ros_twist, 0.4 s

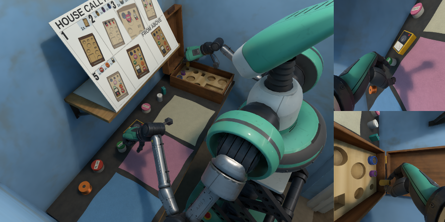R 571 -341 116, 51 -34 -79, 60 79 5, 5, tips 15 33 124, 15 62 125, 7 45 63, -10 42 56, -22 42 51. L 444 261 85, 4 26 -96, -99 16 0, 18, tips 15 -24 124, 15 -70 125, 6 -43 74, -10 -40 66, -21 -39 60. Base. Camera 7 572 912, 41 -51 -76, -80 -60 -3

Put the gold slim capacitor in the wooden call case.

right_twist: {linear: {x: 0.021, y: -0.044, z: -0.034}, angular: {x: 0.01, y: 0.01, z: -0.05}}
right_gripper: {position: 0.000}
right_thumb: {thumb_x: 0.000, thumb_y: 0.000, thumb_z: 0.000}
right_index: {index_x: 0.000, index_y: 0.000, index_z: 0.000}
right_middle: {middle_x: 0.000, middle_y: 0.000, middle_z: 0.000}
right_ring: {ring_x: 0.000, ring_y: 0.000, ring_z: 0.000}
right_little: {little_x: 0.000, little_y: 0.000, little_z: 0.000}
left_twist: {linear: {x: 0.000, y: 0.000, z: 0.000}, angular: {x: 0.00, y: 0.00, z: 0.00}}
left_gripper: {position: 0.018}
left_thumb: {thumb_x: 0.000, thumb_y: 0.000, thumb_z: 0.000}
left_index: {index_x: 0.000, index_y: 0.000, index_z: 0.000}
left_middle: {middle_x: 0.000, middle_y: 0.000, middle_z: 0.000}
left_ring: {ring_x: 0.000, ring_y: 0.000, ring_z: 0.000}
left_little: {little_x: 0.000, little_y: 0.000, little_z: 0.000}
cmd_vel: {linear: {x: 0.000, y: 0.000}, angular: {z: 0.000}}
